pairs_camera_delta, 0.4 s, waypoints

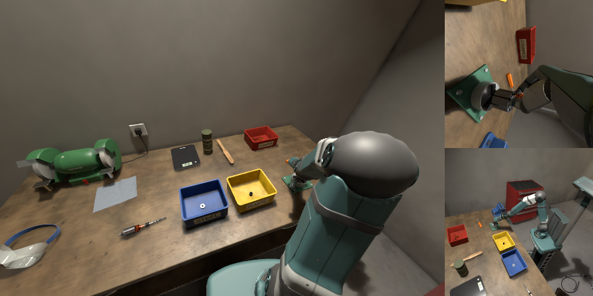R 407 113 771, 66 43 62, -30 -61 74, 3, tips 15 34 124, 15 62 125, 7 43 68. Base. Camera 1597, 0 -77 -64

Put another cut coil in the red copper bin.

position x=+0 y=-24 z=-19 rotation rx=-0.1 ry=-0.8 rz=-0.6 grip=-3 thumb thumb_x=+7 thumb_y=+46 thumb_z=-30 index index_x=+11 index_y=-48 index_z=-33 middle middle_x=+0 middle_y=+0 middle_z=-3 | base forward=+0 left=+0 turn_left=+0.0
